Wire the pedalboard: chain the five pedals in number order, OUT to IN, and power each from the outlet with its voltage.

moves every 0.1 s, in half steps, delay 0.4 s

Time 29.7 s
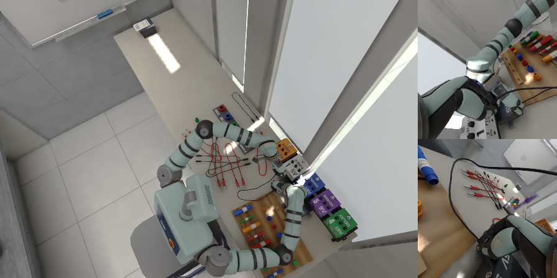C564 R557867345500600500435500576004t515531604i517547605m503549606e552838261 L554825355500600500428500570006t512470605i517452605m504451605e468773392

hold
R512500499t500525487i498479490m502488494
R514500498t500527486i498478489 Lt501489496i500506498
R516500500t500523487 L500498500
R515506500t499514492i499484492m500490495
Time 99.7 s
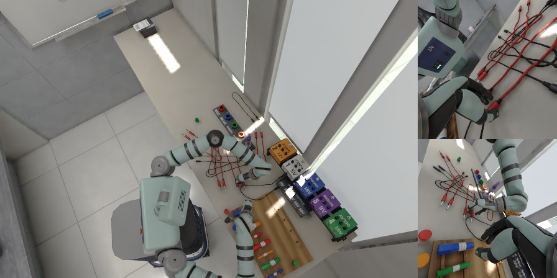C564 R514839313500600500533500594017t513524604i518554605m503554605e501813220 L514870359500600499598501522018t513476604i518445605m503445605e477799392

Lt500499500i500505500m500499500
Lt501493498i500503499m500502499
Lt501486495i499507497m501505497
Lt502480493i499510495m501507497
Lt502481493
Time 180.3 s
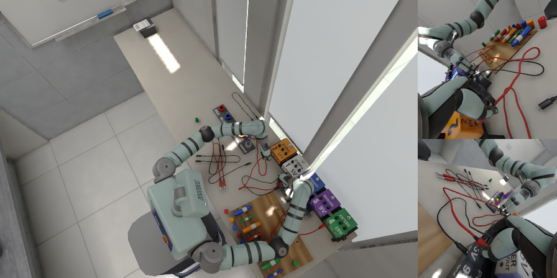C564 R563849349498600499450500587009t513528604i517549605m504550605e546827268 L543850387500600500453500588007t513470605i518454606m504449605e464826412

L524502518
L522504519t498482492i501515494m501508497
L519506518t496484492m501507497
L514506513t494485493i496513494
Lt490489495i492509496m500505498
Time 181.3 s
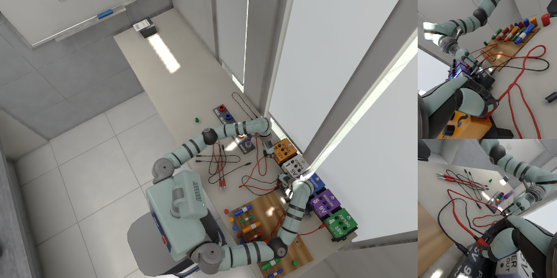C564 R562849348499600499450500587009t513528604i517549605m504550605e546827268 L547849389500600499454501589000t522463603i519453606m504452605e470822407

L492508500t491513502i498492500m500493501
Lt492514502i499490500m500493500
Rt502516495 Lt491514502i499491500
Li499494500
Lt499501500i500499500
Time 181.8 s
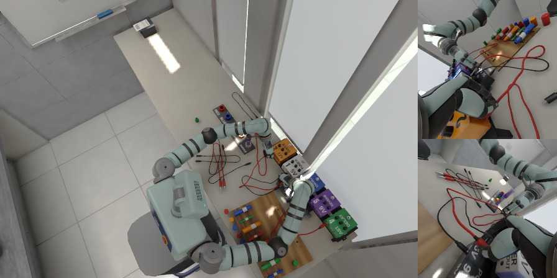C564 R563850349498600499450500587009t513528604i517549605m504550605e546827269 L547849389500600500453500588001t520465602i519453605m504450605e468823408

Li500501500
hold
Lt501499500i500501500
R496498499
R496498499 L496498499
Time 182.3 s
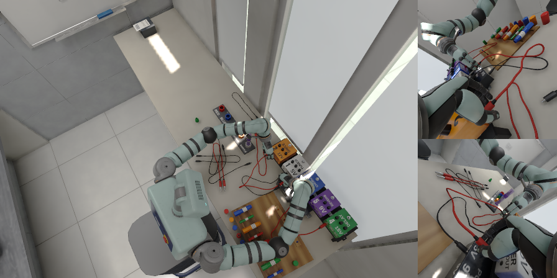C564 R563850349498600499450500587009t513528604i518549605m504550605e546827268 L547850389500600500453500588023t511479605i518443605m504444605e467824409

hold
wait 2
R500498500
R504498501
R507498502500498500500
R505496505
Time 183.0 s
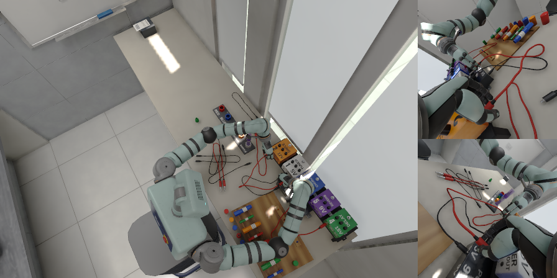C564 R563850349498600499450500587009t513528604i518549605m504550605e546827268 L546850390500600500453500588021t512477604i518444605m504444605e467824409

R505496505
R507496504
R507496504
R507498504
R505498503
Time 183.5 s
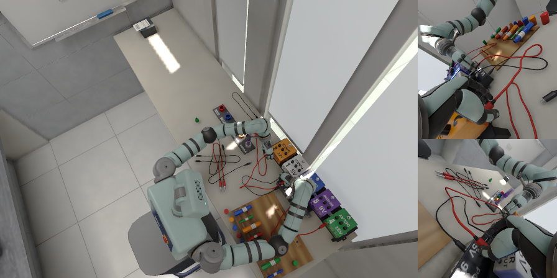C564 R565850350498600499449500586009t513528604i518549605m504550605e546826270 L546850390500600500453500588021t512477604i518444605m504444605e467824409

hold
R498496499499500498500
hold
hold
R502496501t502520492i500487494m500493497
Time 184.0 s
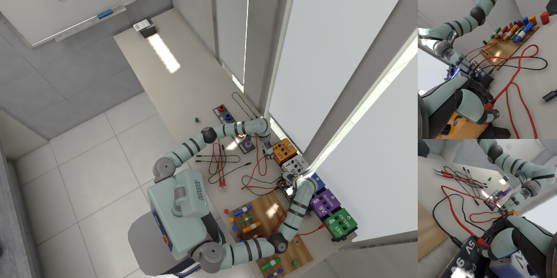C564 R567850351498600499449500586009t513528604i518549605m504550605e546825272 L546850390500600500453500588021t512477604i518444605m504444605e467824409

R505496503t504531483i499479489m500489494
R507498504t505537478i498475486m500486493
R512498505t505538477
R512498505i498474486 L498498501
R512498505t505537478m502487494
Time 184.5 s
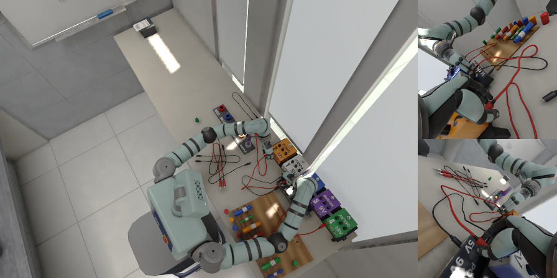C564 R568850351499600499449500586008t514528604i519549605m504550605e546825273 L546850389500600500453500588021t512477604i518444605m504444605e467824409

hold
hold
R504500501
hold
Rt504538476i498474484
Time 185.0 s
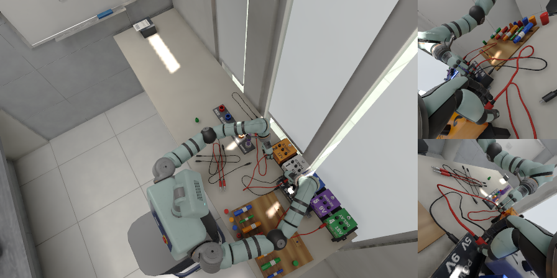C564 R570850353499600499449500586007t514529604i518549605m501549605e545823276 L546850389500600500453500588021t512477604i518444605m504444605e467824409

R506500500
R509500504t504539476i498473484m503486493
R512500505
R512500505m502486492
R509498504m499484491
R509498504
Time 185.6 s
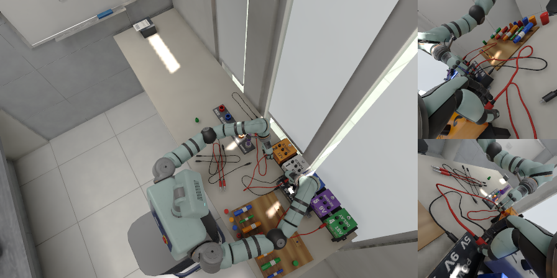C564 R571850353499600499449500586007t513529604i518549605m502549605e545823277 L546850390500600500453500588021t512477604i518444605m504444605e467824409

R511500503
R511500503t503540473i498474485m497486493
R511500503
hold
hold
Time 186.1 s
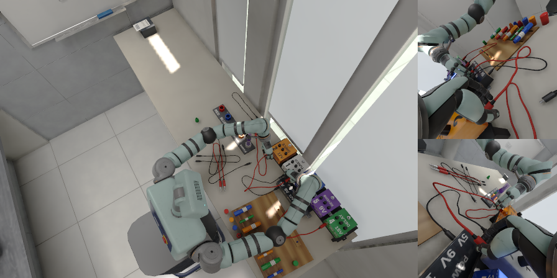C564 R572850354499600499449500586007t516529604i518549605m507549605e544822280 L546850389500600500453500588021t512477604i518444605m504444605e467824409

R501500498500502500500t501532483i498479490m498488494 L500480500t500499500i500501500m500501500
R492500494t500512496i499492497m499496498 L495458497t501493499i500504499
R492500494t501500500i500501500m501500500 L485438492t500499500i500501500
Rt501499500i500501500m501501500 L473424487500498500500t501492498i500505499m500502500
R495498495t501499500i500501500m501502500 L460418484500494500500t500502500i500499500m500501500
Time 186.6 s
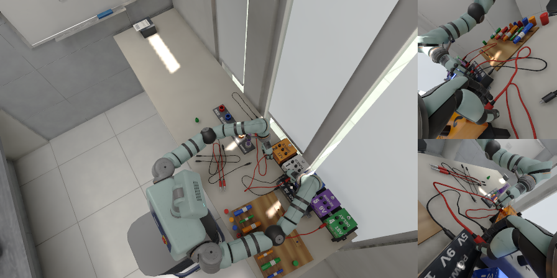C564 R573850354499600499449500586007t517530604i518549605m506550605e544821281 L546850389500600500453500588021t512477604i518444605m504444605e468824409

R493494496t501498500i500502500m501503500 L450422483500490500500
R490484494t501497499i500503499m501504499 L438436486500488500500i500497501
R490470492t501497499m501504500 L428448493498488501500
R495448489500506500500t499497500i500501500m499502500 L421460505498486501500
R505434486500514500500t497499500m498500500 L417470516499484502500
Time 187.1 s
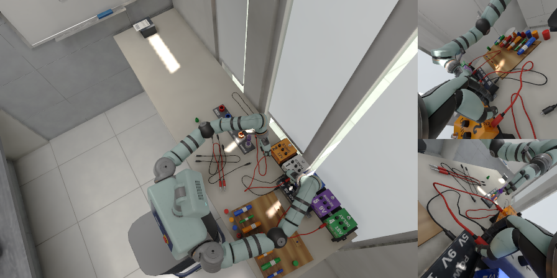C564 R572850353498600499449500586012t517527605i518552605m506552606e545823278 L540832387500600501450500587013t513473604i518447605m504446605e464816413

R521434480500532500500t496500501 L417476523499482502500
R536440472500550500500m498499500 L417482529498482501500
R545452467499560498500t498500500 L421490536500480500500
R551462467501562498500i500501500m499500500 L422496540501480502500
R554472469502562499500t499500500 L423498546499480502500
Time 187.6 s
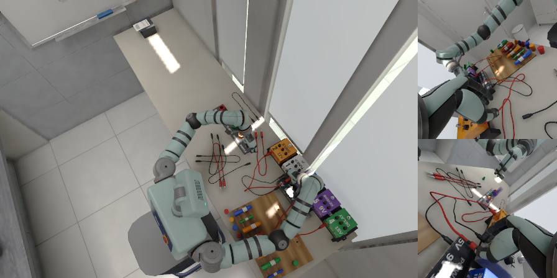C564 R572838351499600499457500590018t516524604i518554605m505555605e546818275 L520820388501600501438500579017t513475604i518445606m504446605e448811425

R556478468500564500500 L427498551499480502500
R557480468499564498500 L430498555499480502500
R556482468499562498500 L432498556500482500500
R556486468499560498500 L437498557500482500500
R552490469499556498500 L445500555501484502500
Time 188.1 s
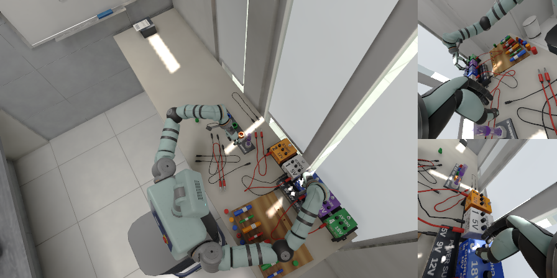C564 R586828343499600500513500599018t513524604i518555605m504555605e548812264 L498819399501600501425500566017t513475604i518445606m504446605e423809433

R541492476499542498500 L460500542501488502500
R529494484499528498500 L473498530500492500500
R514496490499514498500 L486496516500496500500
hold
R498498499500500500500
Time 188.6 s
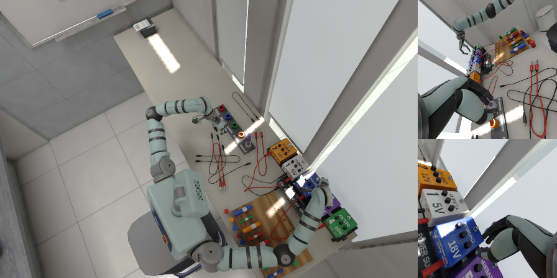C564 R602824335499600500564500577018t513524605i518555605m504555605e549807259 L482819413500600500415500553017t513475604i518445606m504446605e397802431

hold
hold
B500504500
B499511500
B499519500
B499526500
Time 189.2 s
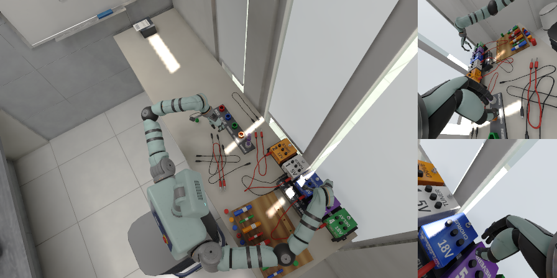C564 R605824334500600500571500571018t513524605i518555605m504555605e548805260 L480819417500600500414500550017t513475604i518445606m504446605e391799429

B499533500
B498540500
B497546500
B497552500
B498557500
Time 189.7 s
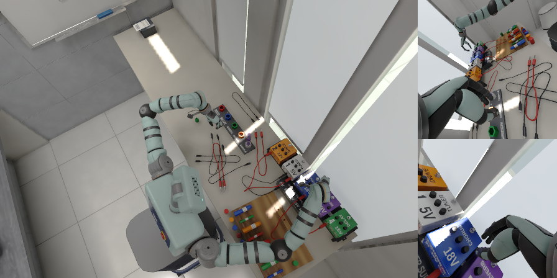C564 R601824339500600500570500571018t513524605i518555605m504555605e544805266 L476819422500600501414500550017t513475604i518445606m504446605e387798436

B497561500
B497564500
B497567500
B497569500
B496570500
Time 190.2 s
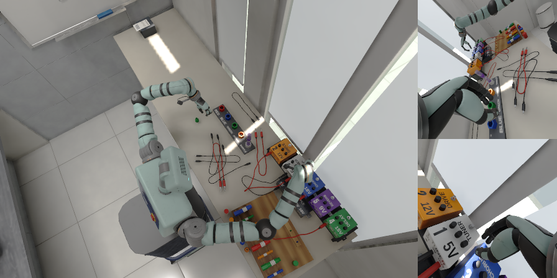C564 R586824361500600500570500571018t513524605i518555605m504555605e530805288 L461819444500600501414500550017t513475604i518445606m504446605e373798458

B496570500
B496570500
B497568500
B497565500
L499498496 B497562500
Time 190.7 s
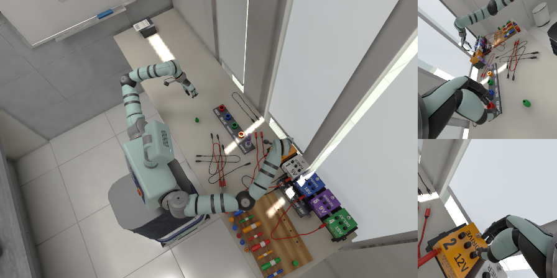C564 R565824393500600500570500571018t513524605i518555605m504555605e509805319 L440819476500600500414500550017t513475604i518445606m504446605e352799488

B497558500
B497553500
B498548501
B498542501
B498535500
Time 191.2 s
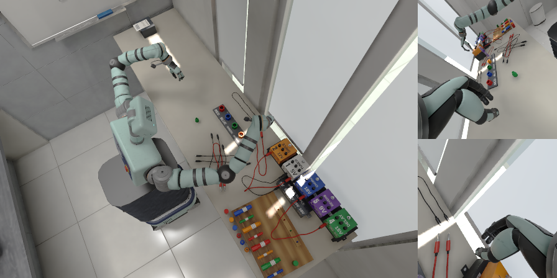C564 R545824424500600500570500571018t513524605i518555605m504555605e489805350 L420819507500600500414500550017t513475604i518445606m504446605e332799519

B499528499
B499521500
R500498494 B499513500
hold
hold
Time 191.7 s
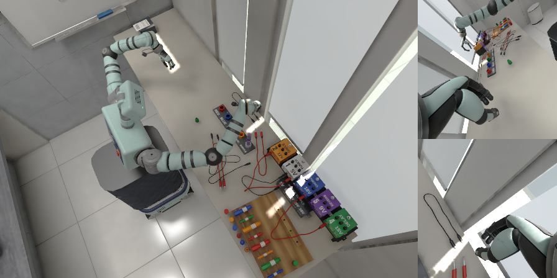C564 R530824445500600500570500571018t513524605i518555605m504555605e475805371 L405820528500600500414500550017t513475604i518445606m504446605e318799540

hold
hold
hold
hold
hold
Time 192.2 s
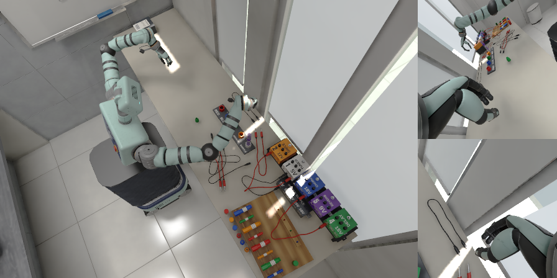C564 R527824450500600500570500571018t513524605i518555605m504555605e471805376 L402819533500600500414500550017t513475604i518445606m504446605e314799545

hold
R501526504500506500500
R503560512500514500500
R509592518500522500500
R513612523500526500500
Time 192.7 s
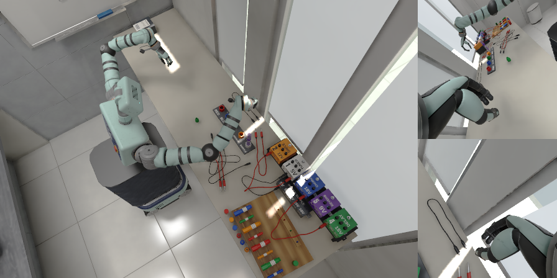C564 R527824450500600500570500571018t513524605i518555605m504555605e471805376 L402819533500600500414500550017t513475604i518445606m504446605e314798545

R516608520502524499500
R520592511501518498500
R519562503499510498500
R516534498
R507514496
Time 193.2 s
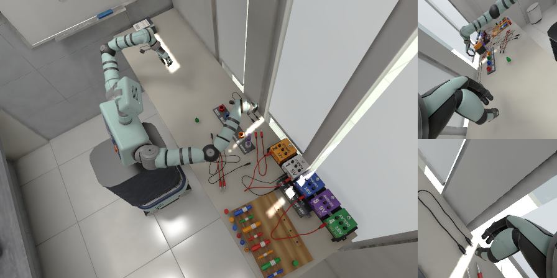C564 R529843454499600500580501560018t513524605i518555605m504555605e471814379 L402819533500600500414500550017t513475604i518445606m504446605e314799545

hold
hold
hold
hold
hold
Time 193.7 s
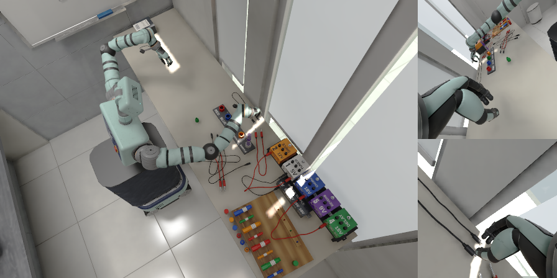C564 R534859456500600500585500553018t513524605i518555605m504555605e470821384 L402819533500600500414500550017t513475604i518445606m504446605e314798545

R497494497
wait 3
R493518506
R491540511
R491550507502500499500
R496548501
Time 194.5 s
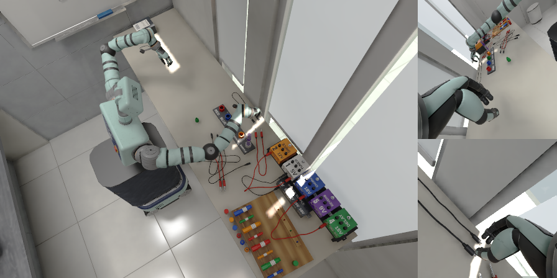C564 R534859456500600500585500553018t513524605i518555605m504555605e470821383 L402819533500600500414500550017t513475604i518445606m504446605e314798545

R498534499
R497518497t500503500i499498500m500497500
Rt500505500i499496500m500495500
Rt500505500i500496500
Rt500506500i500495500m500495500
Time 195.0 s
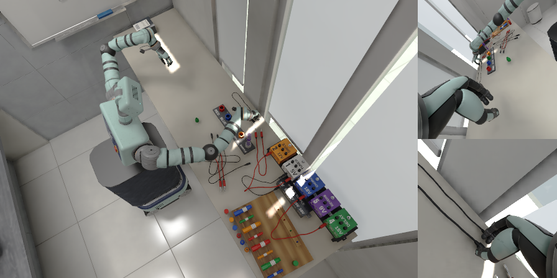C564 R533870458500600500585500553018t513524605i518555605m504555605e469826385 L402819533500600500414500550017t513475604i518445606m504446605e314798545

Rt500506500i500495500m500495500
R499502498i500495500m500497500
Rt500501499i500495500m500501500
Rt500508498i500498499m500498499
Rt501512496i500496498m500495498
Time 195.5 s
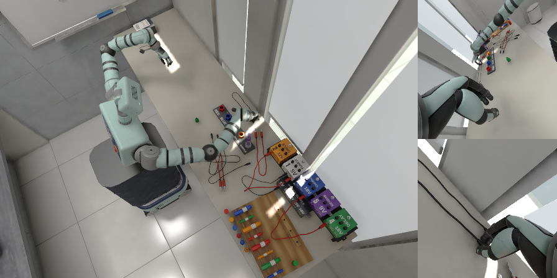C564 R533871458500600500585500553010t513527605i518550605m504549605e469827385 L402819533500600500414500550017t513475604i518445606m504446605e314799545

Rt502517495i499494497m500494498
Ri499493497
R499498498
Rt501514495m501494497
hold
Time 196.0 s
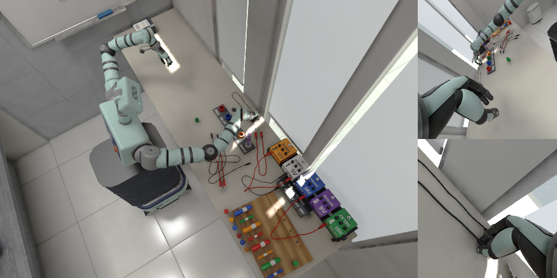C564 R533871458500600500585500553006t513529605i518548605m503548606e469827385 L402819533500600500414500550017t513475604i518445606m504446605e314799545

hold
hold
hold
hold
hold
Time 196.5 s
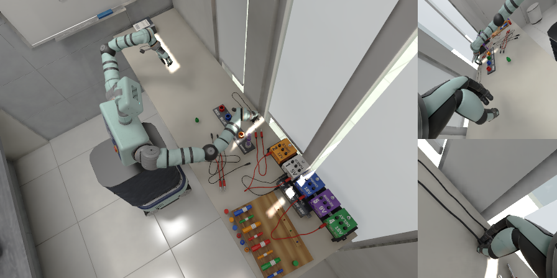C564 R533871458500600500585500553006t513530605i517548605m504548606e469827385 L402819533500600500414500550017t513475604i518445606m504446605e314799545

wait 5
Rt500508498i500496499m500497499
R499500496t500501500i500499500m500499500
R497502497t500499500i500501500m500501500
Rt500498500i500501500m500502500
R496500495t500498500i500502500m500502500
R496498495t500496500i500502500m500503500
R495500497t500495500i500504500m500504500
R496502499t499504500i500496500m500496500
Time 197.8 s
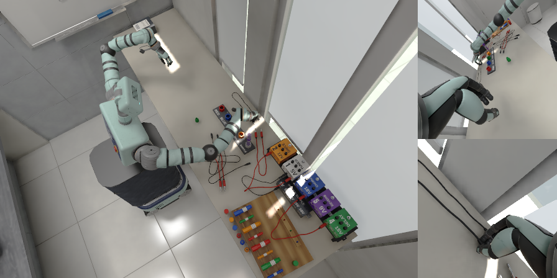C564 R533871458500600500585499553008t513529605i518549606m504549606e469827385 L402819533500600500414500550017t513475604i518445606m504446605e314798545

Ri500494500
Rt500506500m500494500
Rt500503499i500495499m500498499
Rt500508497i500496498m500497498
Rt501513495i500493497m500496497
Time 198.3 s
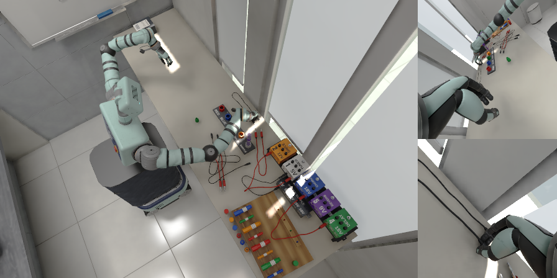C564 R532871457500600501585499553010t513528605i518550606m504550606e469827384 L402819533500600500414500550017t513475604i518445606m504446605e314799545

Rt501516495i499492497m500495498
hold
hold
R499500498t501507498i500496499m500498499
Rt500499500i501500500m500500499
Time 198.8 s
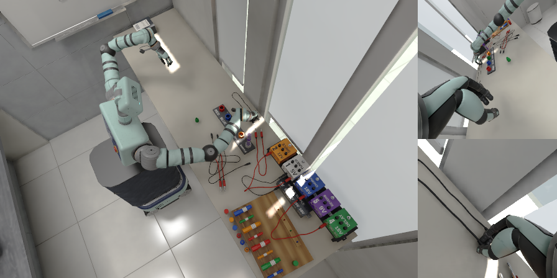C564 R532871457500600500585500553006t513529605i518547605m504548605e469827384 L402819533500600500414500550017t513475604i518445606m504446605e314799545

R498498499i501501500m500501500
Rt500498500i500502500m500502500
R497498497t500498500i500502500m500502500
R498498494t500497500i500503500m500503500
R498498494t500495500i500504500m500503500
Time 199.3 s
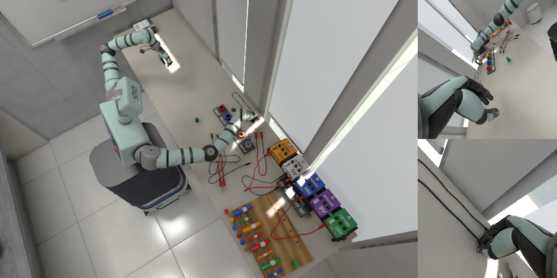C564 R532871457500600500585500553007t513528605i518548606m504549606e469827384 L402819533500600500414500550017t513475604i518445606m504446605e314799545

Rt500504500i500496500m500496500
Rt500506500i500494500m500494500
Ri500493499
Rt500503499m500498499
Rt501507497i499495498m500498498
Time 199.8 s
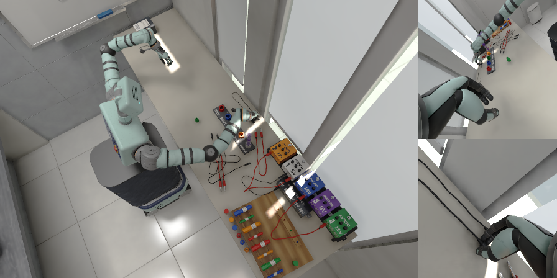C564 R532871457500600500585500553014t513525605i518552606m504553606e469827384 L402819533500600500414500550017t513475604i518445606m504446605e314798545

Rt501512496i499492497m500496498
Rt501515495i499491497
Rm500496498
hold
Rm500495498
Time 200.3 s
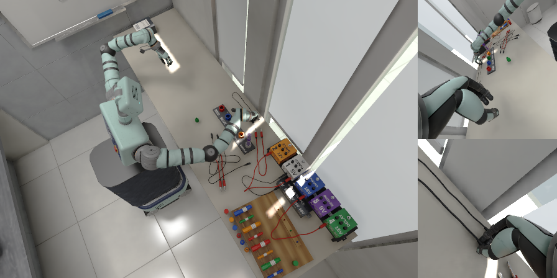C564 R532871457500600500585500553007t513528605i518547606m503549605e469827383 L402819533500600500414500550017t513475604i518445606m504446605e314798545

Ri499491496
R497496497
R498476499
R496454501
R494448502
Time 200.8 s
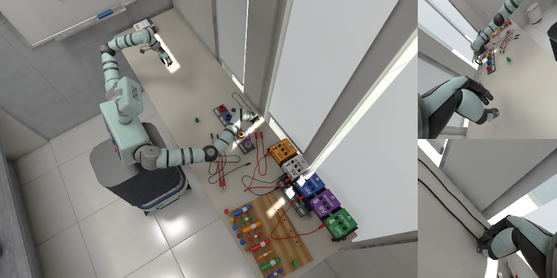C564 R532871457500600500585499553006t512529605i518547606m503549605e469827383 L402819533500600500414500550017t513475604i518445606m504446605e314798545

R496456499
R498474499
hold
hold
hold
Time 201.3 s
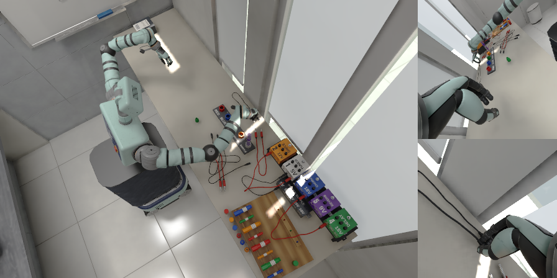C564 R532863458500600500585499553006t512529605i518547606m503548606e470824383 L402819533500600500414500550017t513475604i518445606m504446605e314798545

R498496499
R495482504
R487456514501500496500
R478430527502500491500
R472406535503498487500
R468392542502498485500
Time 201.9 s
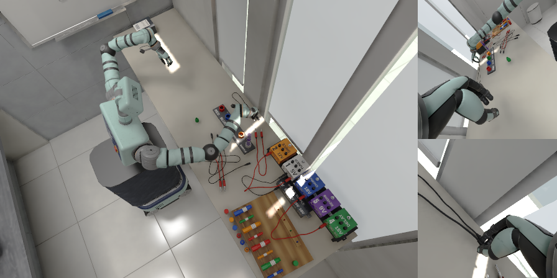C564 R532861458500600500585500553006t512529605i518547606m503548606e470823383 L402819533500600500414500550017t513475604i518445606m504446605e314798545

R465388545503498482500
R461388546505498480500
R461390546506496478500e493450529
R461390546508496475500
R461390546509494473500
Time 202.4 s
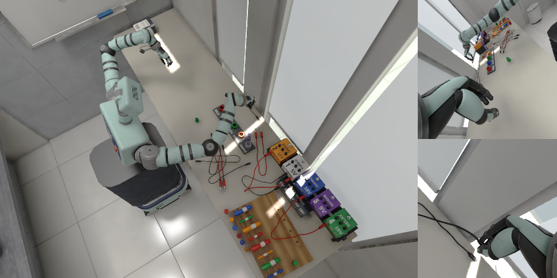C564 R526838467511599502584489553006t512529605i518547606m503548606e470815387 L402819533500600500414500550017t513475604i518445606m504446605e314798545

R459392547510492470500
R456394543512490468500
R454396544513488465500
R454400546515486465500
R453402548516484467500
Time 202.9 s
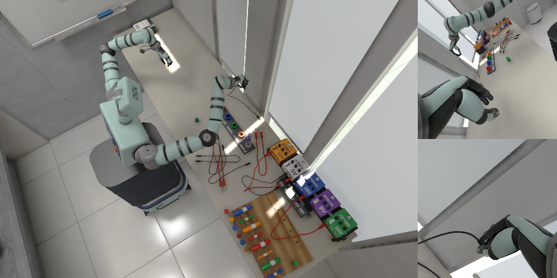C564 R516808481534594510576467555006t512529605i518546606m503548606e468802394 L402819533500600500414500550017t513475604i518445606m504446605e314798545

R448404552514482469500e480464532
R446406554513482472500
R445410557513480473500
R440416560512474476500
R435422564511470478500
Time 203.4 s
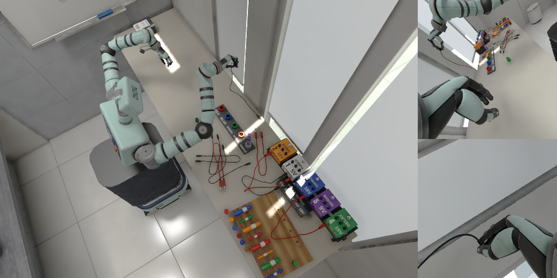C564 R504781496559576527554438557006t512529605i518546606m503548606e464793401 L402819533500600500414500550017t513475604i518445606m504446605e314799545

R426438562508466483500
R415460559501462489500e472478526
R403476547498458492500
R396484531498454492500
R399490503498448492500
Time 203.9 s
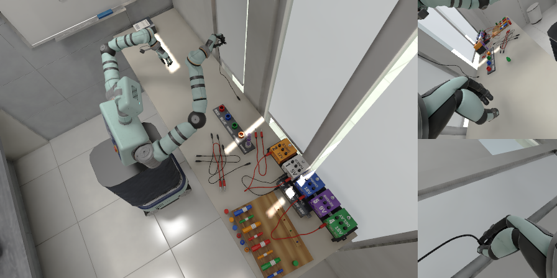C564 R487758514565559549525423560006t512529605i518546605m503549606e457784411 L402819533500600500414500550017t513475604i518445606m504446605e314798545

R407494472496444495500
R411498450495444495500
R413498441493444498500
R413500439489448499500
R414506436484452500500
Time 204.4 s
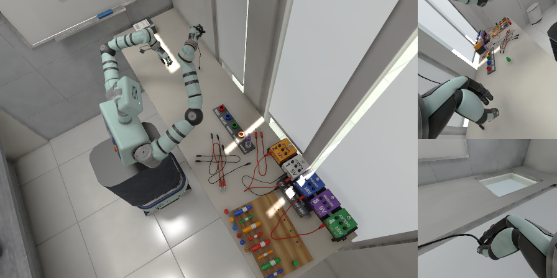C564 R460753523543555571491424565006t512529605i518546605m503549606e453780413 L402819533500600500414500550017t513475604i518445606m504446605e314799545

R423520430478458502500
R436536424469466502500
R464558429459480503500
R494580441451496503500e509490464
R514594453449506502500
